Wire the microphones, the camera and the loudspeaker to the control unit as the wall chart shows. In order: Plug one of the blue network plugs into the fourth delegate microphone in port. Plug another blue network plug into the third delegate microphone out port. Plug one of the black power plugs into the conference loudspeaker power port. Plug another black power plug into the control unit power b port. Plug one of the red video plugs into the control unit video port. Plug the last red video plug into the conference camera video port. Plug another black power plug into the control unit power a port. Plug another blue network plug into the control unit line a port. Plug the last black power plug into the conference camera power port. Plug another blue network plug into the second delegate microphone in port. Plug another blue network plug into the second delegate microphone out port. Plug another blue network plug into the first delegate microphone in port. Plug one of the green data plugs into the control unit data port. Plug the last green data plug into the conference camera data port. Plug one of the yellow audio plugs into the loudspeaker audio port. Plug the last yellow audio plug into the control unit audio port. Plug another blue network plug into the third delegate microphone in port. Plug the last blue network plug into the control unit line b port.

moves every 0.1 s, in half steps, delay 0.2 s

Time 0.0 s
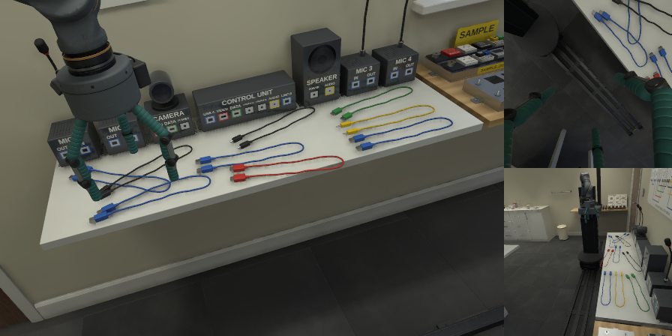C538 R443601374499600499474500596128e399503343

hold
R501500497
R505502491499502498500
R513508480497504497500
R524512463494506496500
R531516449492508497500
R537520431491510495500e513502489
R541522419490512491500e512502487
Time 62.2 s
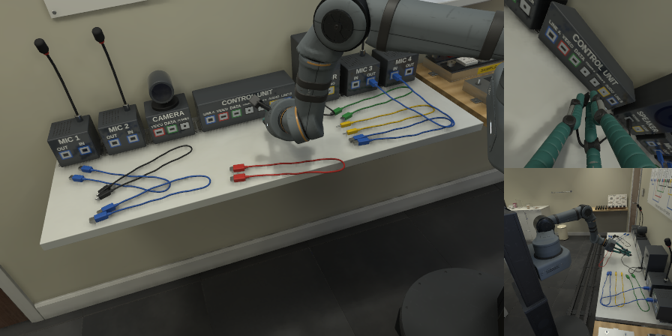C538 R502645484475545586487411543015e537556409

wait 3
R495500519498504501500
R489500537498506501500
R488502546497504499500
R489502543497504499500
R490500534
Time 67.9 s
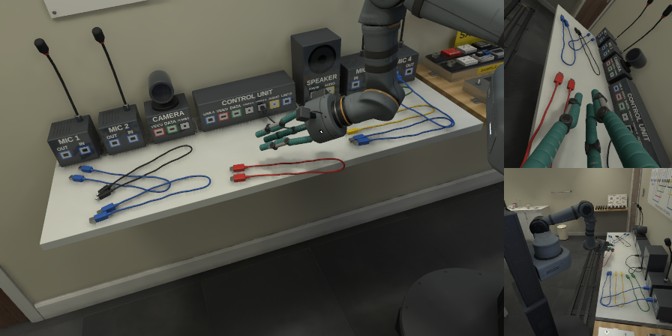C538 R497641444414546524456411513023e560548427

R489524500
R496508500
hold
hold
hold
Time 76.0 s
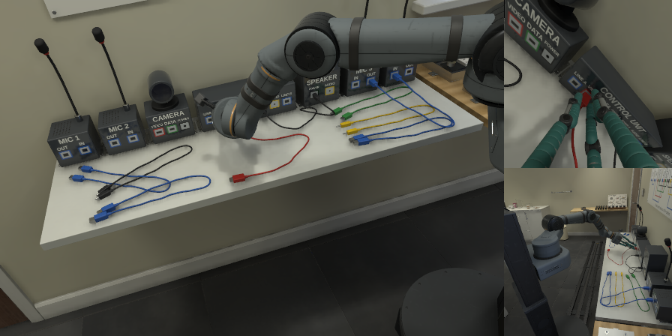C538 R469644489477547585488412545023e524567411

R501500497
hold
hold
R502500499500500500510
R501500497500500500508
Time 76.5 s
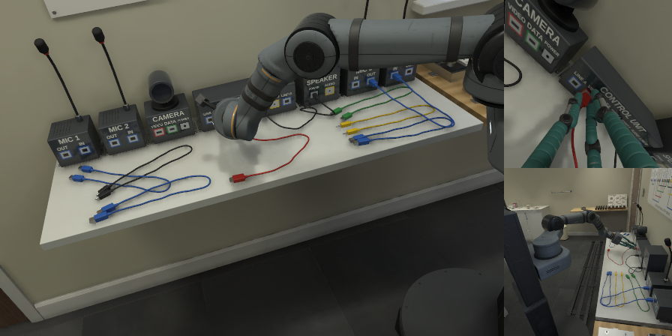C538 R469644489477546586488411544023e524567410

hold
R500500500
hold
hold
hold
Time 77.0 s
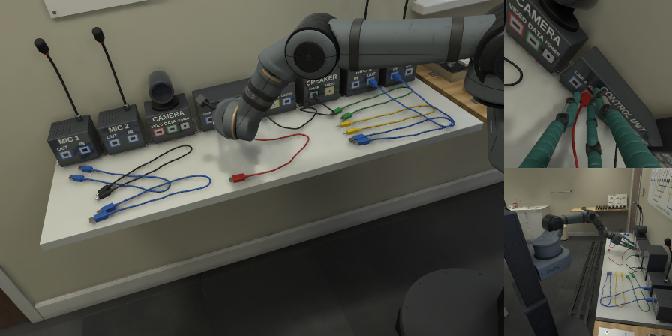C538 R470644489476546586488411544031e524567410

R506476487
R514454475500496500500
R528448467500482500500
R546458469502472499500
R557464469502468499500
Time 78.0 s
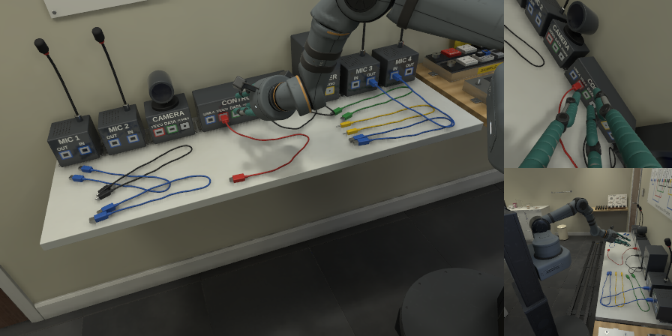C538 R489627474444546569471411535031e549541407

R549470472500466500500
R545476473500470500500
R533478476500476500500
R524486484500482500500
R510492492500490500500
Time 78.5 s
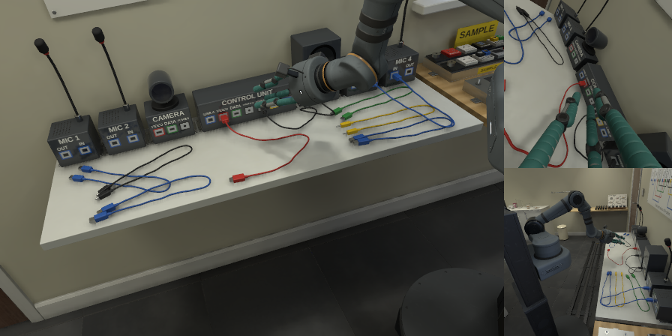C538 R500620467429546553463411527031e566530412

R502498499
hold
hold
hold
hold
B502502500
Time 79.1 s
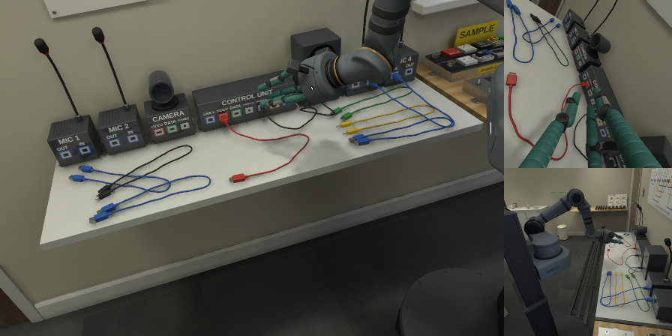C538 R502619466426546550462411526031e568529414

B511510500
B524520500
B535529499
R493504499 B541534499
R497500499500500500500 B542535499
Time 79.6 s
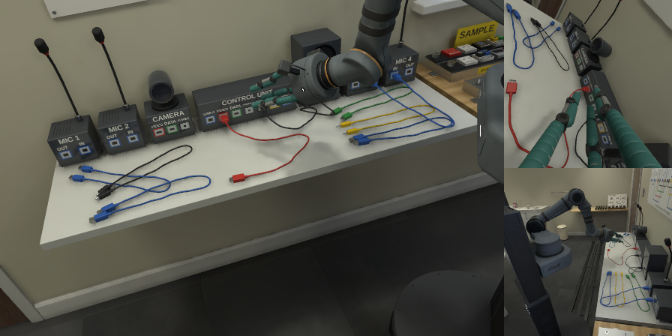C538 R491619463426546550462411526031e557529411

B538533500
B531527500
B521517500
B509507500
hold
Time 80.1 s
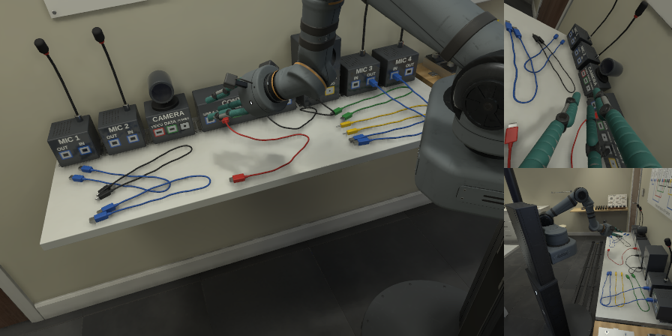C538 R466619456427546550462411526031e534529404

hold
hold
hold
hold
hold
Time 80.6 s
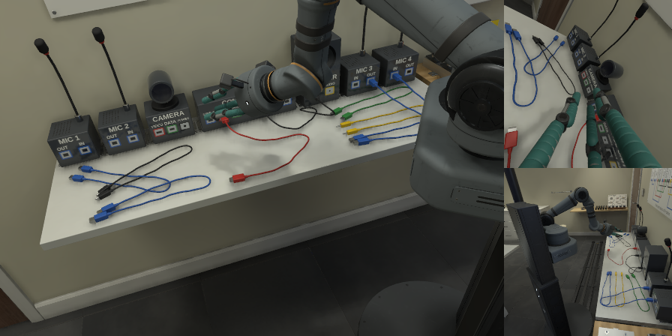C538 R467619456426546550462411526031e534529404

R516510491500490500500
R529522482500480500500
R542530477500472500500
R551536471500466500500
R552540469500464500500e543528586
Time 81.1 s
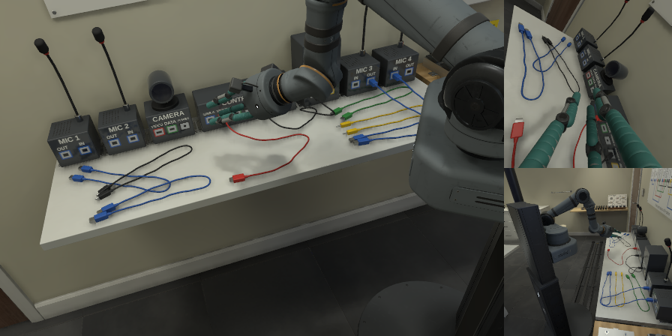C538 R472623453421546540459411521031e538531410

R551540467500464500500
R549538467500464500500
R554538463500464500500
R553536466500464500500
R550540469497464499500
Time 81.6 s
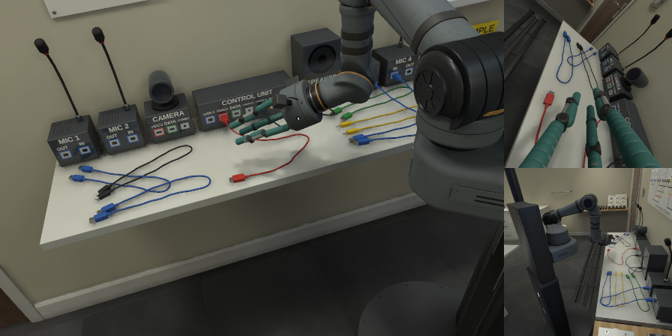C538 R486633444412545514455411506031e552540428

R545544471499466498500
R535548473499470498500
R514546481499482498500
R494540491499492498500
R491524495
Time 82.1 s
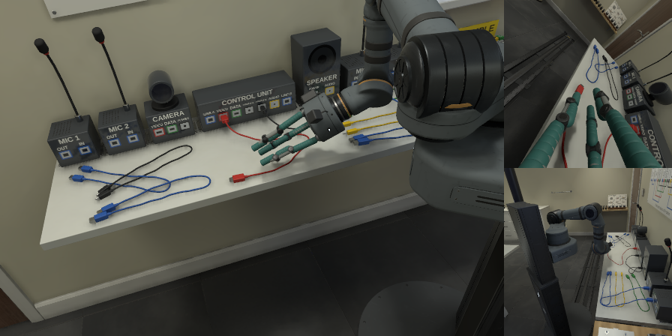C538 R496644437411545490455411495031e561552438

hold
hold
hold
R498500501
hold
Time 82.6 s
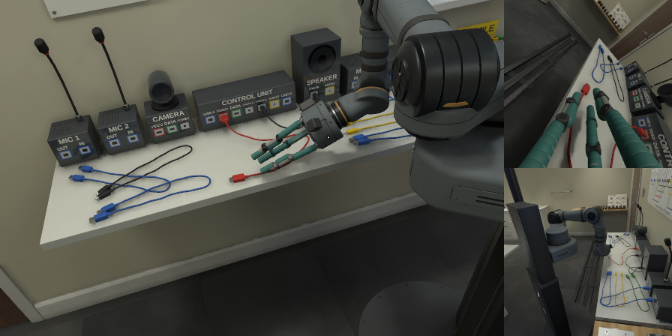C538 R494647436412545489455411494031e560554439

hold
Re503500555
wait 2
R487502499500492500503
R473506498500484500500e468506523
R466508496500480500500
R464508495500478500500
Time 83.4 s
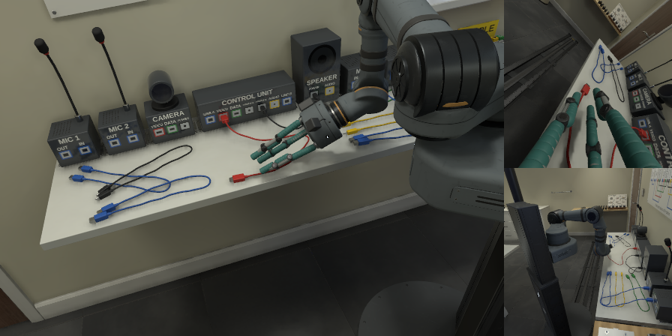C538 R492647436412545485455411492034e556555441

R463508493500478500500
R465510494500480500500
R473518496500486500500
R482522498500492500500
R491516499
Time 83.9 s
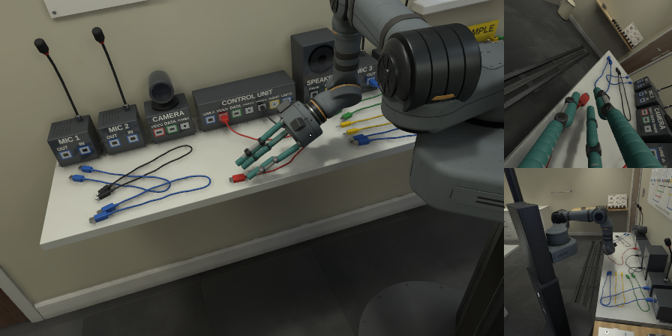C538 R483650434417546468457411484034e545559445

hold
hold
hold
hold
R500500500500500500477
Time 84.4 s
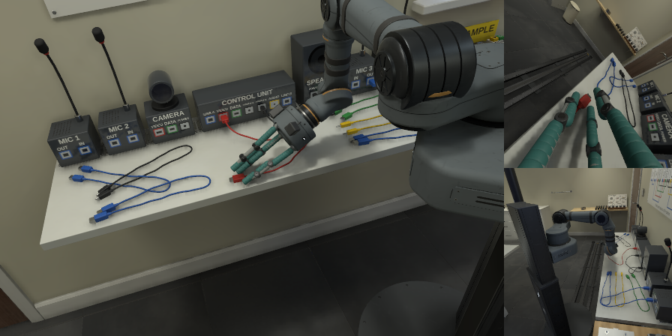C538 R481653434418545466458411483034e544561445

R500498500
hold
hold
hold
R500496500
R499470503501504502500
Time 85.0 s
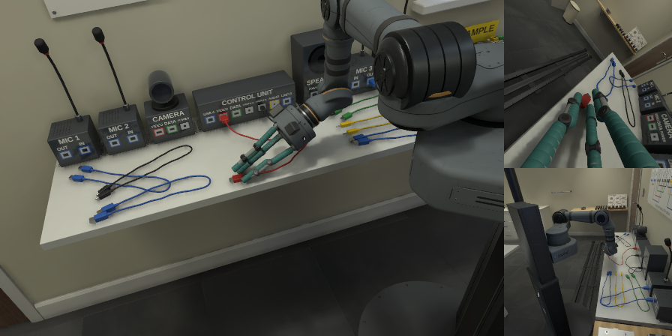C538 R481652434418545466458411483025e544561445

R496444506501508502500
R483434511500518500500
R467436515500530500500e493438449
R459442516501536502500
R459446516501538502500
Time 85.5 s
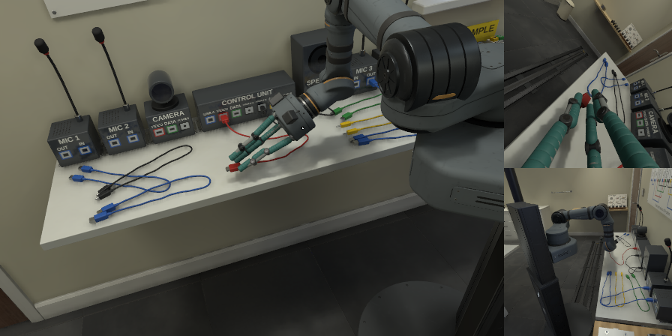C538 R479641436415546475456411488023e544548438

R460450518499538503500
R459456516499536503500
R459464516500536500500
R459474516500536500500
R457482517501538502500
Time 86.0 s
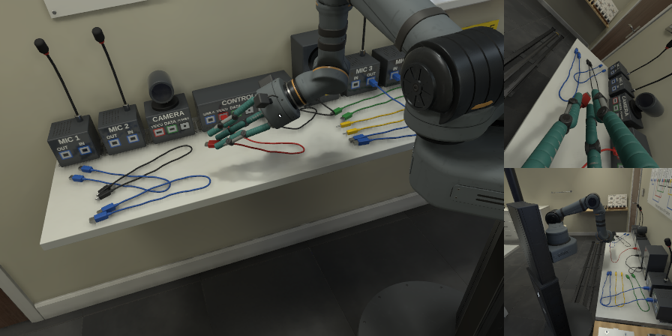C538 R468628441411545506455411503024e537535423

R457488517501538502500
R460494518500538500500
R459498516500538500500
R457500517502538499500
R457500517503538501500
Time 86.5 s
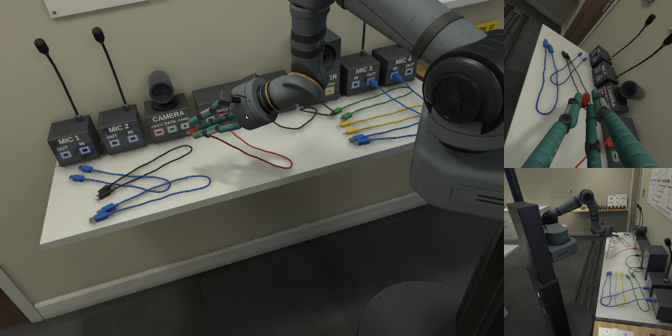C538 R456624446420546538459411520023e525533406

R457504517501538502500
R457510515500538500500
R457518515500538500500
R457526515500538500500
R457532515500538500500
